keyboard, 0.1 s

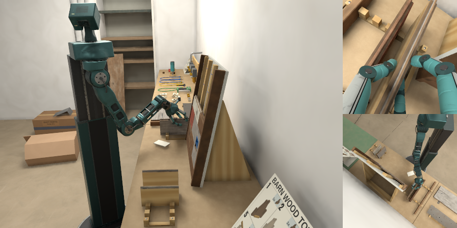R 62 629 1608, 64 76 11, 6 8 -99, 31, tips 0 -14 156, 25 14 154, -24 14 154. Base. Camera 1589, -1 34 94, 100 2 0

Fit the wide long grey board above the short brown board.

> a2 r15 s1 x15
